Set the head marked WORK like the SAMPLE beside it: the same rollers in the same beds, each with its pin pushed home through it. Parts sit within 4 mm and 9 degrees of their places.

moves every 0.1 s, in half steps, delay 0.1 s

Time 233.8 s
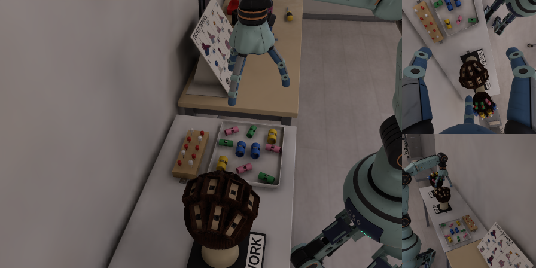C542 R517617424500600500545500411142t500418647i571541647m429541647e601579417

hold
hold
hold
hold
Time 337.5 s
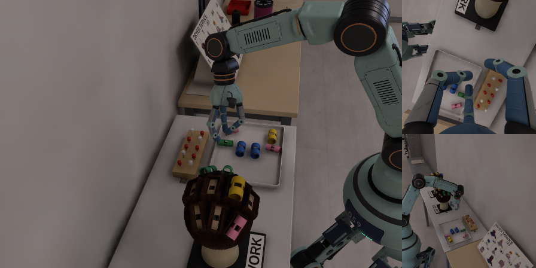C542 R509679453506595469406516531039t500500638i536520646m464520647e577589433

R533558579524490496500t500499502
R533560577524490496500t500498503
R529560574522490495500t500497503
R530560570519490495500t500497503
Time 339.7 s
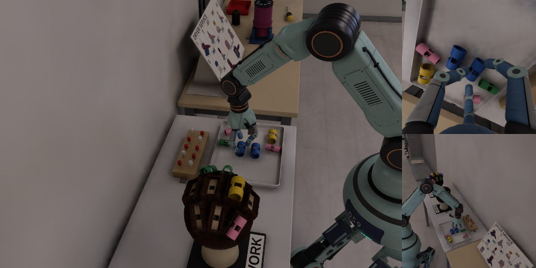C542 R524718482514599496404514523044t500492647i536520646m464520647e567598443

R503512499
hold
R500502500
hold
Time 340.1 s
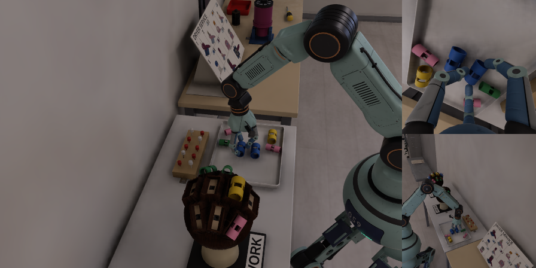C542 R524720482513599497404514523043t500492647i536520646m464520647e566598444

hold
Ri497498500m504498500
hold
Ri497498500m504498500
Ri497499500
hold
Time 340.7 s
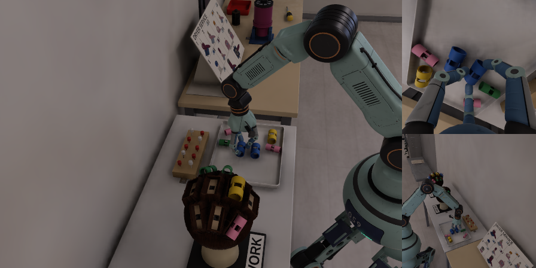C542 R524720482513599497404514523038t500492647i533518646m468518647e566598444

Ri497499500
Rm502499500
Ri497499501m504498500
hold
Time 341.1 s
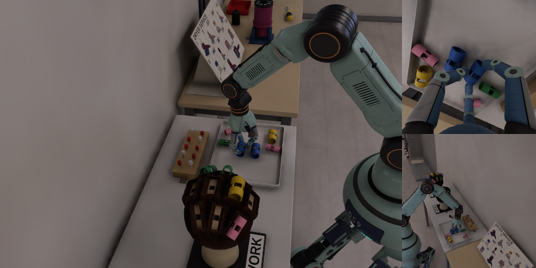C542 R524720482513599497404514523037t500492647i532518647m468518647e566598444

Ri497500500m505498499
Ri496500499m504499499
hold
R500498500
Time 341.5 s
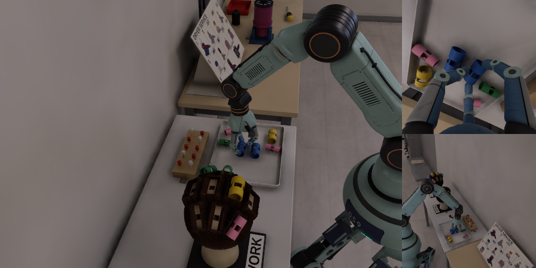C542 R524719482513599497404514523037t500492647i532518647m469517647e566598444

R500488500
R500474500
R501458494502500504500
R502444485503500507500
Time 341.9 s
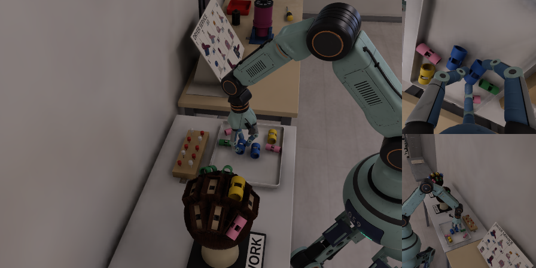C542 R524712481512599498403512523037t500492647i532518647m469517647e569595442

R506436464505500515500
R511434441506500520500
R513434421508500526500
R514440412508500529500
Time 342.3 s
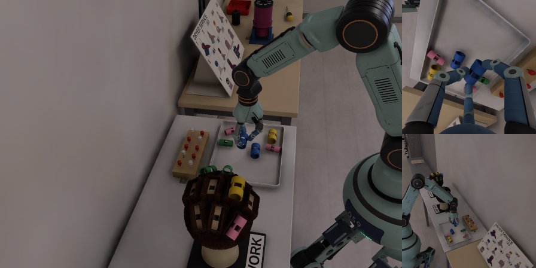C542 R525700470498600502403497524037t500492647i532518647m469517647e585584429

R515444408512500531500
R514448405511500532500
R514452405510500534500
R515454408508502533500
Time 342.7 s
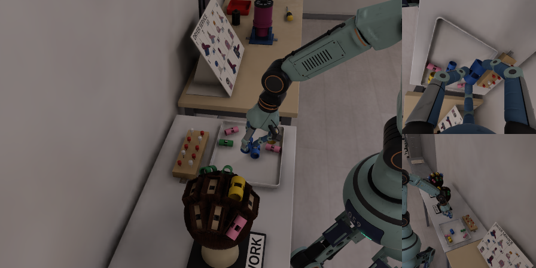C542 R527688450473596511407471522037t500492647i532518647m469517647e610577415

R512462420508500529500
R509470435507500523500
R506478448505500519500
R504480455502500515500
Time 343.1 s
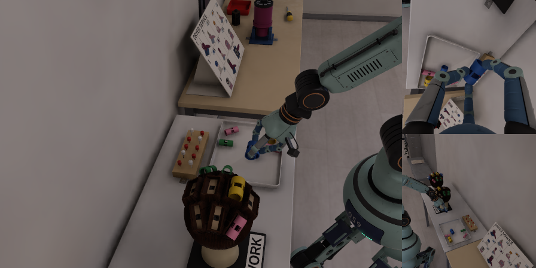C542 R529681435455588517414453520037t500492647i532518647m469517647e629576415

R503484462503500514500
R504486463504500512500
R505486465503500511500
R504486467502502513500
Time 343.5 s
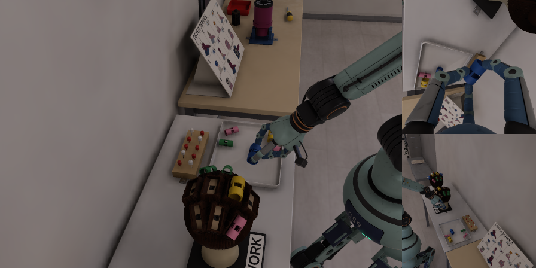C542 R530677426447583520419444518037t500492647i532518647m469517647e635576419

R505486465503502514500
R504486463503500514500
R505484458503500514500
R505482454504500517500
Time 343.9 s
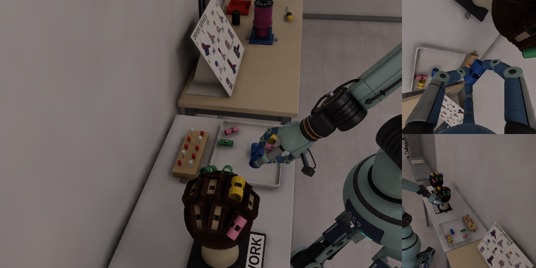C542 R531673418439576522425436517037t500492647i532518647m469517647e638576426

R505478442506500520500
R504474432507500523500
R504470418508500529500
R506466407509502531500
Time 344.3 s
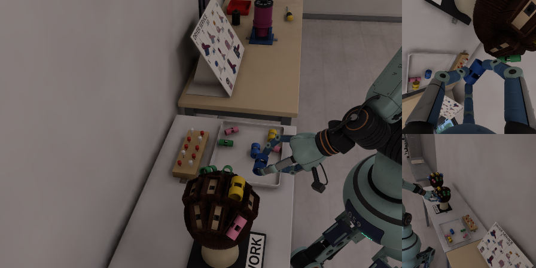C542 R532666401425560527441420512037t500492647i532518647m469517647e629576434

R504466402507500530500
R502470405507500528500
R500476420505500522500
R496484434506500518500
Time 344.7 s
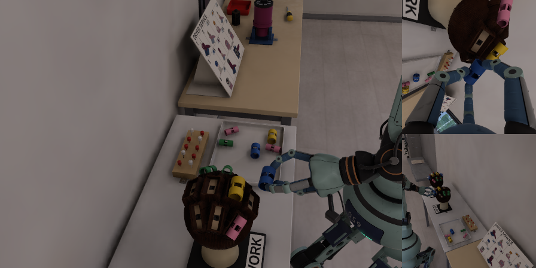C542 R532659382415543530457410508037t500492647i532518647m469517647e614576426

R488494450504500512500
R483502466504500509500
R483508485
R488510497
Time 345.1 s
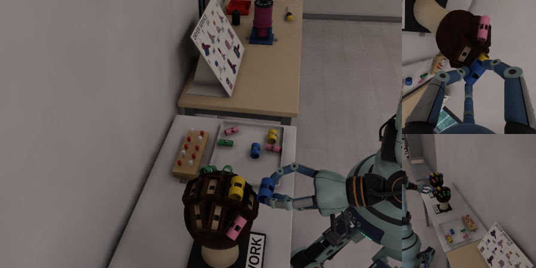C542 R528660375413538531462408506037t500492647i532518647m469517647e608577416

R492506502
hold
hold
hold
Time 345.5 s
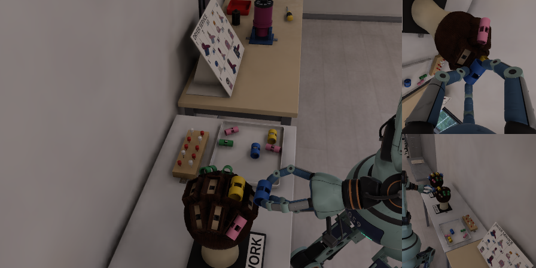C542 R528660376413538531462408506037t500492647i532518647m469517647e608577416

hold
R502510501502500501500
R503520502502498501500
R504526500
R503526499501498498500
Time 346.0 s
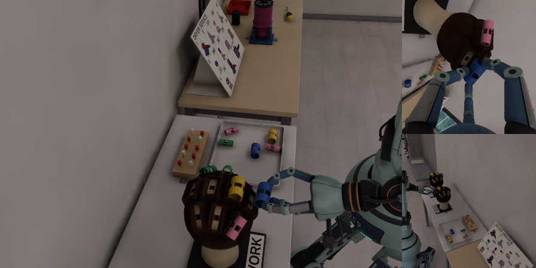C542 R528665376412537530462408504037t500492647i532518647m469517647e607578413

R497520501
R493512503
R493508503
R493506500
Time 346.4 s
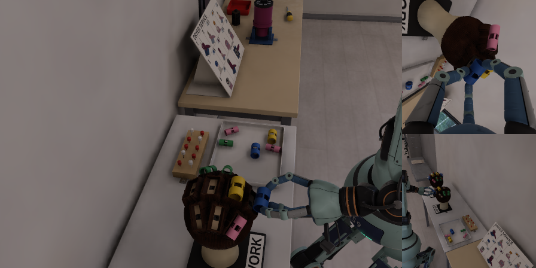C542 R527667376412538530462408504037t500492647i532518647m469517647e605578411

R494504499
R496502495
hold
hold
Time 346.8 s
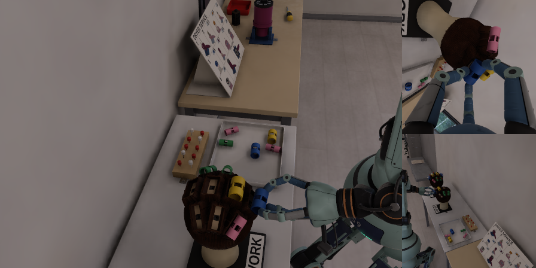C542 R526668376412538530462408504037t500492647i532518647m469517647e605579410

hold
R500502504494492501500
R498504508491486504500
R496504507492488502500
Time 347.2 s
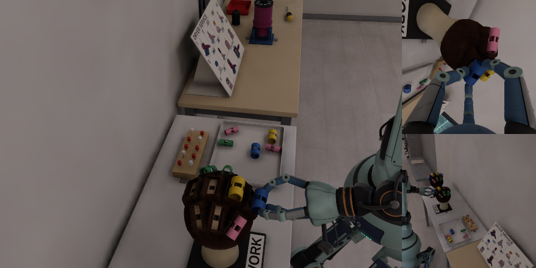C542 R526668376411538524462407505037t500492647i531518647m469517647e606578413

R492506505494494501500
R493506503497498501500
R494504501
hold
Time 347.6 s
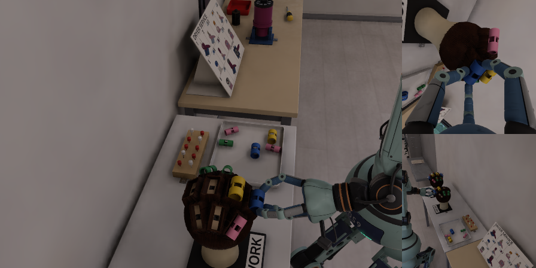C542 R525669377410538521463407506037t500492647i531518647m469517647e606578413

hold
hold
Ri504502500m496502500
hold
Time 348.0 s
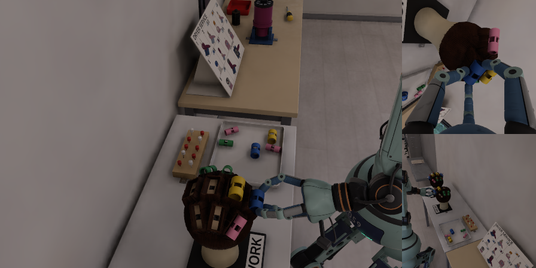C542 R525669377410538521463407506039t500492647i533519647m467518647e606578413

Ri504502500m496502500
Rm498502500
hold
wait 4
R506496499
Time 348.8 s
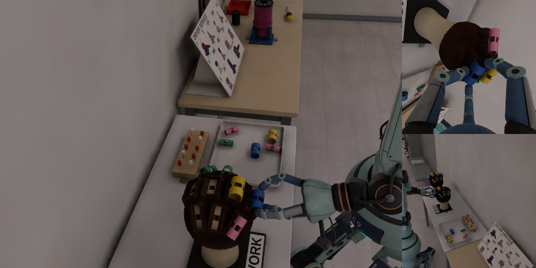C542 R525669377410538521463407506044t500492647i536521647m464520647e606578413

R513490498
R518486497
R519486495
R517488496
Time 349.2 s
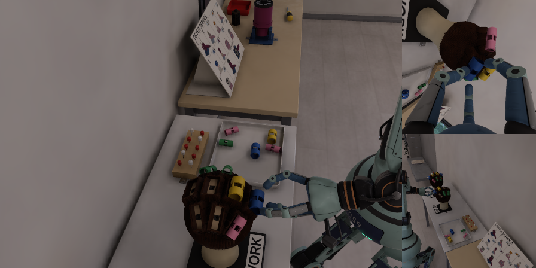C542 R528667376410538521463407506044t500492647i536521647m464520647e608577416

R514490497
hold
hold
hold
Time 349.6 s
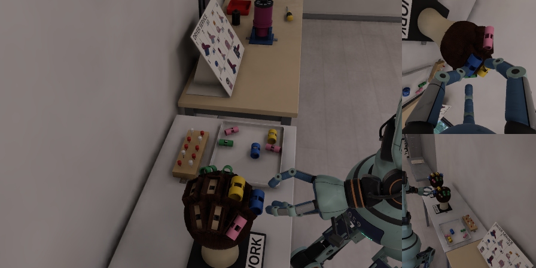C542 R530665376410538521463407506044t500492647i536521647m464520647e609577418

R508492498498500499500t500489500i489494500m511494500
R518484502
R519476514496500495500i488493500m511494500
R512474531494502494500i488493500m511494500
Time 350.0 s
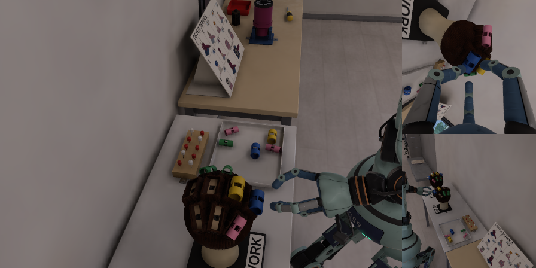C542 R533662377410540520461408508035t500482647i526515647m474515647e612576423

R497478555492504490500t500502499i496498498m504498498
R483486574490504486500t500509496i490494494m511494495
R473492589486504484500t500501499i496498499m503498499
R466498597485506482500t500504498i491495497m508495497
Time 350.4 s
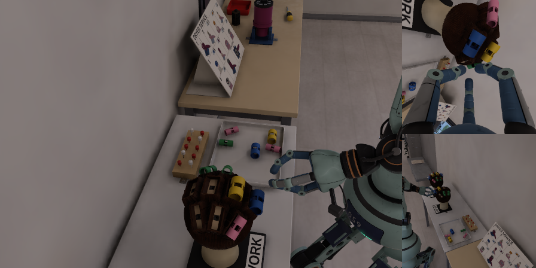C542 R530659392415550519453413517017t500487644i516509644m484509644e625576437

R463504595485508482500t500507497i487492495m512493495
R460508591485508482500t500509496i487493494m512493494
R462510580487508483500t500492503i506504504m495503504
R468508567488508485500i510506506
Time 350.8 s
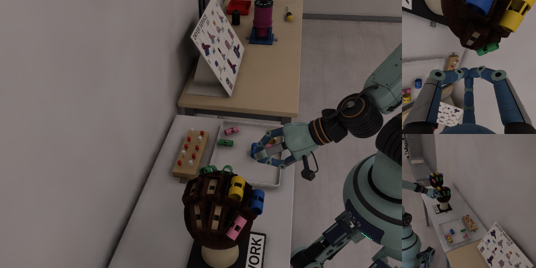C542 R522661412424563517443423529003t500490643i507504642m492505642e639577428

R474508554491506488500m492505505
R478508543493504489500
R482508536494504491500
R484506533495504492500
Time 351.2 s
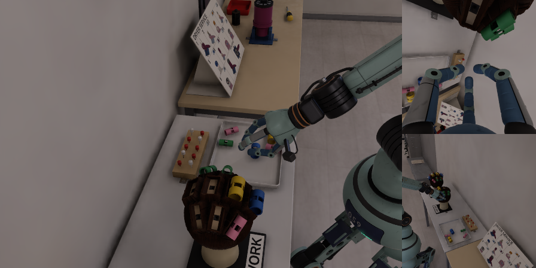C542 R516663423431570515438431537021t500481646i516509647m484509647e637576419

R486506531495504492500
R486506531495504492500
R484508533495504492500
R482508536495504490500
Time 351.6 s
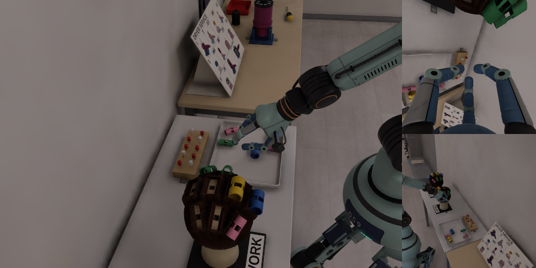C542 R513665430436575514435436542021t500481646i516509647m484509647e631576416

R478512543493506489500
R474514550491508488500
R463520567490510482500
R457526581488512478500
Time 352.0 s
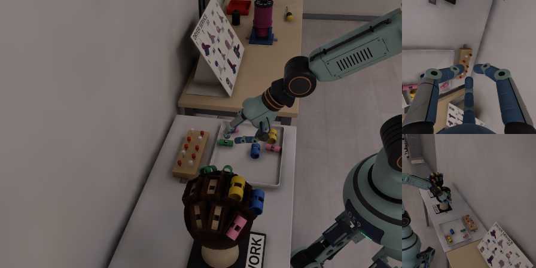C542 R508668441444582513432446549021t500481646i516510647m484509647e618576414

R452532590486514477500
R450534592487514475500
R452536590489514477500
R452538590489516477500
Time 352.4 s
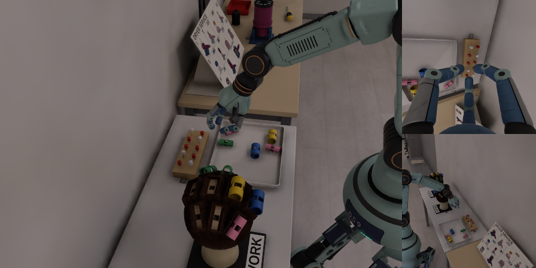C542 R496677463464593508429467563021t500481646i516510647m484509647e594580422

R452540590490516475500
R453544588491516476500
R455546585494516480500
R453548584494514480500
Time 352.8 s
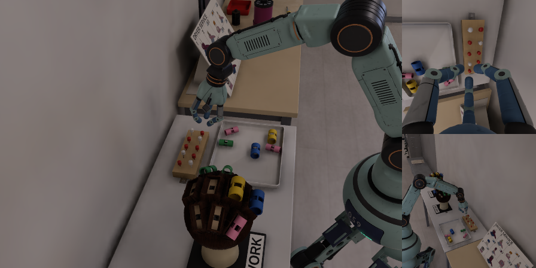C542 R488686480480598504432483572021t500481646i516510647m484509647e571593437

R455550580495512481500
R458554575496512483500
R466552563497512486500
R471548550497508489500
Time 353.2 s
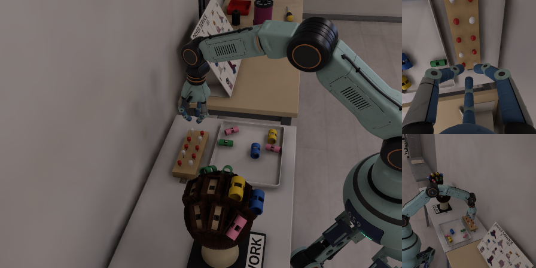C542 R479699498496600501438497579021t500481646i516510647m484509647e555612452

R478544536498506492500
R486540522500504493500
R495530509
R497520501
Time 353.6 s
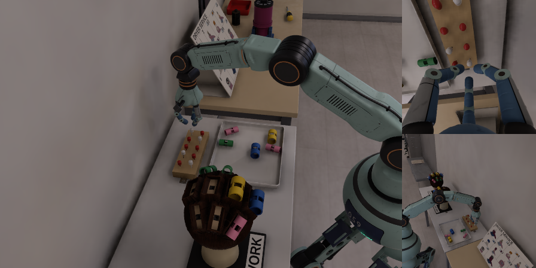C542 R477707502500600500440500580021t500481646i516510647m484509647e549623457

hold
R500502500
hold
hold
hold
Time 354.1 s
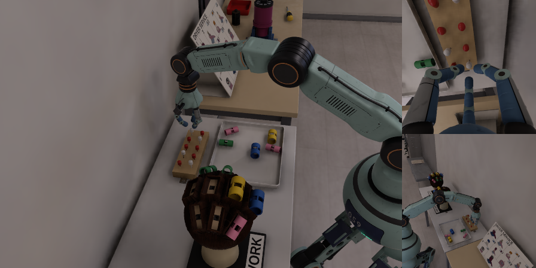C542 R477708502500600500440500580021t500481646i516510647m484509647e549624457

R499510502500502500500
R499522502
R499528502
R500524500
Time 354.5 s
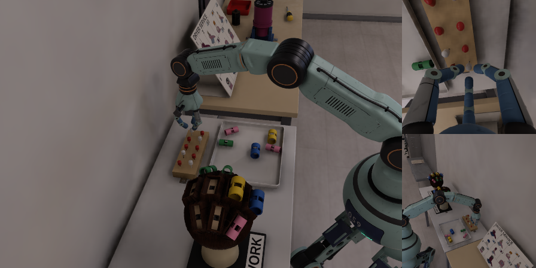C542 R477711502500600500441500580021t500481646i516510647m484509647e548625458

R500518500
R500512500
hold
R500502500
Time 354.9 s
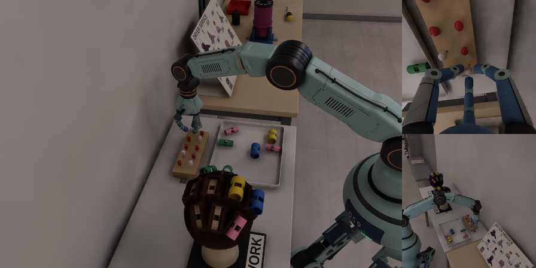C542 R477714502500600500441500580021t500481646i516510647m484509647e548626458

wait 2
Rt500504500i496497500m504497500
hold
Rt500504500i495497500m505497500
Rt500504501i495498500m505498500
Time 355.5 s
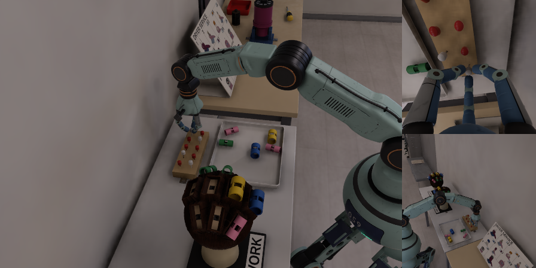C542 R477714502500600500441500580013t500485646i512507647m487507647e548626458

Rt500504501
Rt500507496i489494494m510494494
Rt500514491i480488486m519488486
Rt500512492i482489487m518489487
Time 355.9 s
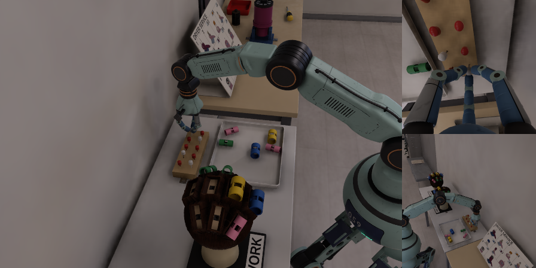C542 R477714502500600500441500580008t500487646i510506647m490505646e548626458

Rt500511494i485491490m515492490
Rt500512493i484491489m516492490
Rt500514492i482490488m517491488
Ri482490487m518490488
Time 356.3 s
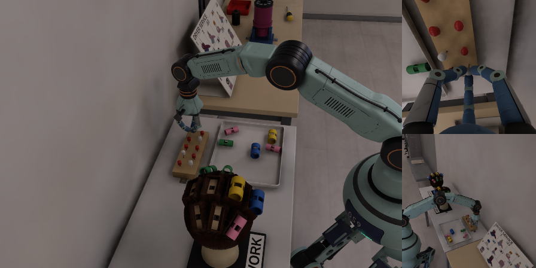C542 R477714502500600500441500580007t500487646i510505646m490505646e548626458

Rt500515492i481489487m519489487
Rt500516491i480488486m520489486
R500494500
R500480500
R501462498m520488486
